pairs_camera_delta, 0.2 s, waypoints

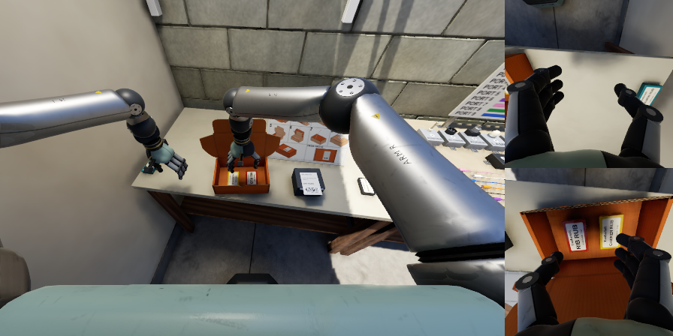R -37 -9 727, 0 61 79, -100 1 0, 81, tips 0 -50 145, 23 49 147, 0 49 147, -23 49 147. L -341 12 705, 1 62 79, -99 -11 10, 81, tips 0 50 145, 23 -48 147, 0 -49 147, -23 -49 147. Base. Head 0 52. Camera 1493, 0 -62 -79

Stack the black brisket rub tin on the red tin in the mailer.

R: position x=+122 y=+6 z=-4 rotation rx=-0.2 ry=-0.6 rz=-0.8 grip=+1 thumb thumb_x=+0 thumb_y=-1 thumb_z=+0 index index_x=+0 index_y=+0 index_z=+0 middle middle_x=+0 middle_y=+0 middle_z=+0 ring ring_x=+0 ring_y=+0 ring_z=+0 | L: position x=+1 y=-1 z=+0 rotation rx=+0.2 ry=-0.3 rz=+0.1 grip=+1 thumb thumb_x=+0 thumb_y=+0 thumb_z=+0 index index_x=+0 index_y=+0 index_z=+0 middle middle_x=+0 middle_y=+0 middle_z=+0 ring ring_x=+0 ring_y=+0 ring_z=+0 | base forward=+0 left=+0 turn_left=+0.0
